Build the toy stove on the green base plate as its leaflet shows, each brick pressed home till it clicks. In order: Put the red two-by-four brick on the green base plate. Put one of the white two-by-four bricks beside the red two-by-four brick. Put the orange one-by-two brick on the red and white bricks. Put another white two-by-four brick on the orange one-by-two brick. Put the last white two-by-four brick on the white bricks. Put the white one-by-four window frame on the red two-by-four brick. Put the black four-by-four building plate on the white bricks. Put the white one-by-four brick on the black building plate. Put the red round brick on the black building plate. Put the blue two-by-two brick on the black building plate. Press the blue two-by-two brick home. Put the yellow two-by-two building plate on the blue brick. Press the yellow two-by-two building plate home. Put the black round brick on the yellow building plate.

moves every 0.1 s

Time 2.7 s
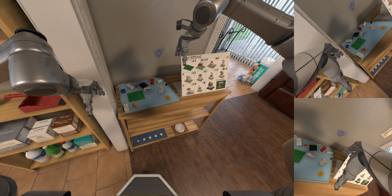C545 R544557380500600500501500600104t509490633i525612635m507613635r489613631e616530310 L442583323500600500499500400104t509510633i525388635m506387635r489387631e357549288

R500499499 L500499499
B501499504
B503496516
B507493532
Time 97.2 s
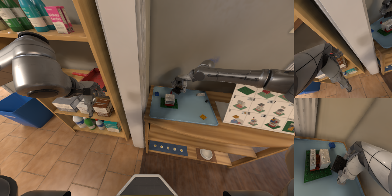C545 R554618386493600493428500570028t515520623i517581623m507548568r489546560e626547303 L442584323500600500499500400104t509510633i525388635m506387635r489387631e357550288

R478488478499469501500
R478490478499469500500e489503511 Le500501502
R479494478499470500500e486506514
R479497480499472500500e485509513
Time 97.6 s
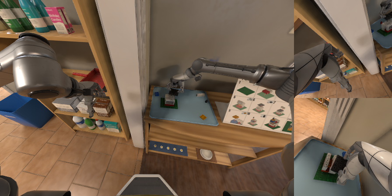C545 R547616379496600491408500538028t515520623i517581623m507548568r489546560e623548307 L442585323500600500499500400104t509510633i525388635m506387635r489387631e357551288

R482503482499478500500e487511513
R486507486499484500500e490509510
R492510491499491500500
R497509496
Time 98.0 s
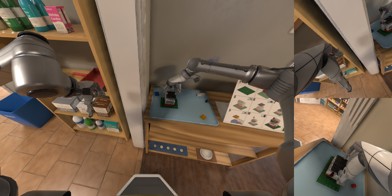C545 R541618373499599490401500515028t515520623i517581623m507548568r489546560e619550310 L442584323500600500499500400104t509510633i525388635m506387635r489387631e357550288

R500506498
hold
hold
R499500497501501501500
R498500496502502502500
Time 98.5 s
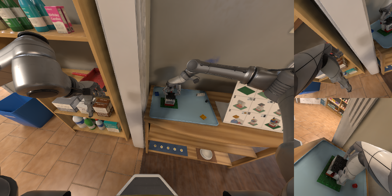C545 R541620373499599490401500515028t515520623i517581623m507548568r489546560e619552310 L442584323500600500499500400104t509510633i525388635m506387635r489387631e357550288

R499501497502502502500
R501501499
R501502499
R500502499
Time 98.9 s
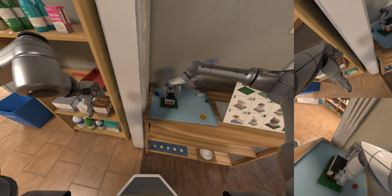C545 R540620373496600492401498517028t515520623i517581623m507548568r489546560e621552309 L442584323500600500499500400104t509510633i525388635m506387635r489387631e357550288

R500504499
R500505499
R500506499
R500508499
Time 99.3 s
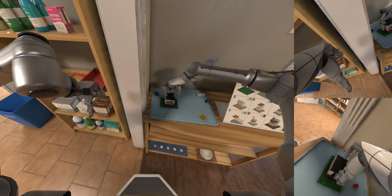C545 R540621373497600492401498517028t515520622i517581623m507548568r489546560e621553309 L442584323500600500499500400104t509510633i525388635m506387635r489387631e357550288

R500511499
R501513499
R501514499
R501516498
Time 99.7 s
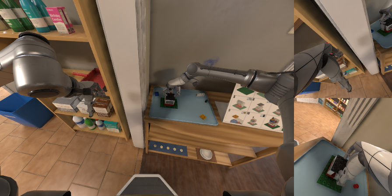C545 R540622374496600492401498517029t515519621i517580622m507548568r489546560e620554310 L442584324500600500499500400104t509510633i525388635m506387635r489387631e357551289

R501518498499500502500
R502519498499500504500
R502519498499500504500
R501518498499500501500
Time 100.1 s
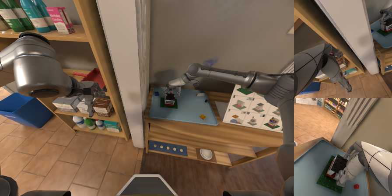C545 R540623374493599493402494517029t515519620i517581622m507548568r489546560e621556310 L442584324500600500499500400104t509510633i525388635m506387635r489387631e357551289

R500518498498499495500
R499518498498499491500
R499517498498499493500
R501516498499499498500e496503503
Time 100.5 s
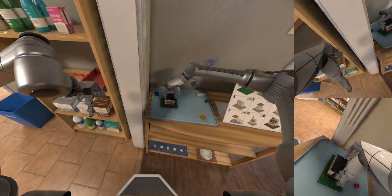C545 R540623374501600491402503518030t514518620i517580620m507548568r489546560e619553312 L442584324500600500499500400104t509510633i525388635m506387635r489387631e358551289

R503509498500499502500e501504499
R503502498500499505500e505502496
R502501498 Le500499500
hold
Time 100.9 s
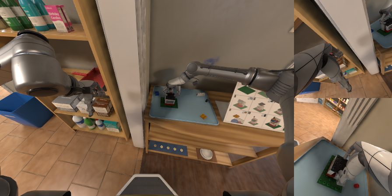C545 R540621373497600491402498517029t515519621i517580623m507548568r489546560e620551310 L442583324500600500499500400104t509510633i525388635m506387635r489387631e357550289

hold
hold
R501500499t500506500i501494499r500501500
R501498499t500502500i500498500r500501500
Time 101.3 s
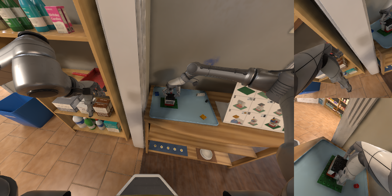C545 R540622373497600491401498517028t515520622i517581623m507548568r489546560e620552310 L442584323500600500499500400104t509510633i525388635m506387635r489387631e357550288

R500498499t500499500i500500499r500499500
R500497498i500501500r500499500
R500497498t500498500
R500497499t500498501i500502501
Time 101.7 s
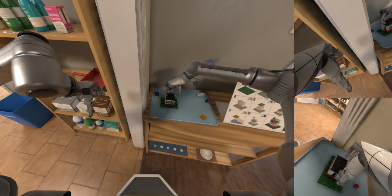C545 R540621372497600491401498517030t515519622i517582623m507548568r489546560e620551309 L442584323500600500499500400104t509510633i525388635m506387635r489387631e357550288

R500496499t499497503i500504503m500499504r500499503
R500494499m500499506r500499506
R500491499m500500506r500498508
R500489499m500500507r500499506
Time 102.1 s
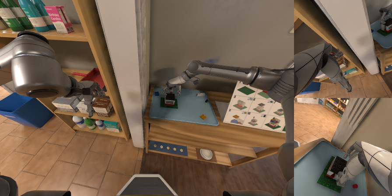C545 R540619372497600491401498517034t514516625i517586626m507547573r489544566e620550309 L442584323500600500499500400104t509510633i525388635m506387635r489387631e357550288

R500489499m500500506r500499505
R500491499
R500494499m500500502r500500502
hold
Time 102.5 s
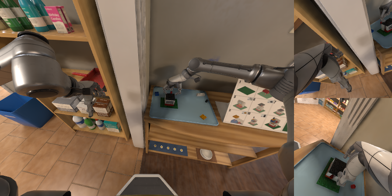C545 R540616373497600491401498517034t514516625i517586626m507547579r489543571e621549309 L442584323500600500499500400104t509510633i525388635m506387635r489387631e357550288

Rm500500501
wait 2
Rt499498503i500504504m500500505
Rt498491507i502512508m499505524
Rt496481508i504521508m498523544
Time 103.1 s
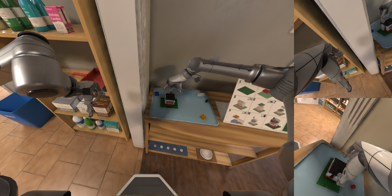C545 R540616373497600491401498517045t512510630i517595633m506548596r489543571e621549309 L442584323500600500499500400104t509510633i525388635m506387635r489387631e357550288

Rt496478505i507519505m499557547
Ri506509502m500558530
Ri505505500m502536509
Rt500497499m502517500
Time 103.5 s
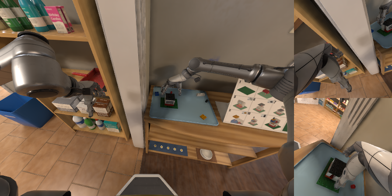C545 R540616372497600491401498517101t509491633i525610636m506607635r489543571e621549309 L442584323500600500499500400104t509510633i525388635m506387635r489387631e357550288

hold
R501498499t500503501i501501500m501497500
R504495500500501500500t501507501i500497500m500490500
R509491502500503500500t502510501i500493500m500488500
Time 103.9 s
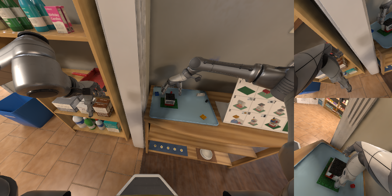C545 R541615373497600491402498518094t510495634i526608636m507604635r489543571e621549308 L442584323500600500499500400104t509510633i525388635m506387635r489387631e357550288

R516491504500507500500t502511500i500491500m500490500
R523492506501511500500t502509500i500491500m500490500
R529495507501515500500t502509500i500490500m500489500
R533496509502518499500t502510500i500489500m500489500
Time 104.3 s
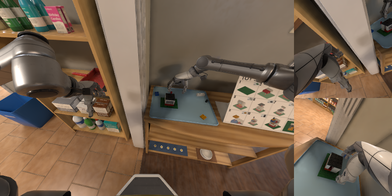C545 R551612376495600493406498534069t512508634i525595636m507591635r489543571e626546304 L442584323500600500499500400104t509510633i525388635m506387635r489387631e357550288

R534498509503520498500t502510500i500490500m500489500
R534499509503521498500t502510500i500490500m500489500
R533501509503521497500t502510500i500490500m500489500
R533502509503521497500t502509500i500489500m500495500
